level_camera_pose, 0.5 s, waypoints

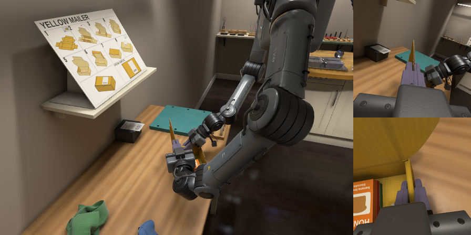R 28 706 878, -70 71 -12, -16 0 99, 13. L -5 523 686, -16 0 99, 98 -9 16, 2. Base. Camera 1569, 0 51 86, 100 0 0
R507677470430571488484500599013 L499631422484500599598491516002 B500500500

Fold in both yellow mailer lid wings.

R507677469431571488484500599000 L503631423484501599595527515000
